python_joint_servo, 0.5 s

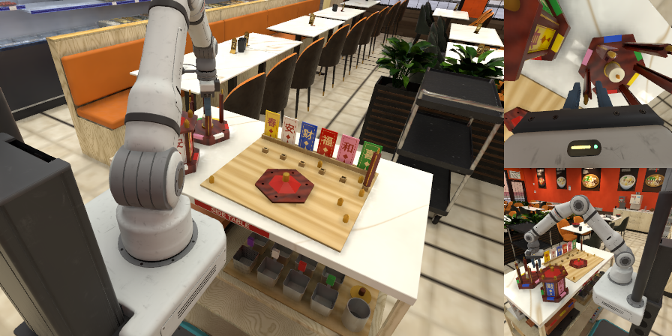R joints -25 39 90 0 51 -103, 597 251 1037, 0 0 -100, 78 62 0, 28. Torso joints 606. Base. Camera -255 -366 1528, 73 36 -58, 48 -88 6
arm.servo_j([-0.439, 0.676, 1.577, -0.006, 0.885, -1.799])
arm.gripper.move(0.028)
torso.move(0.606)
base.move(0.000, 0.000, 0.000)

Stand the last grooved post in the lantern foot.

arm.servo_j([-0.408, 0.579, 1.556, -0.006, 1.003, -1.704])
arm.gripper.move(0.029)
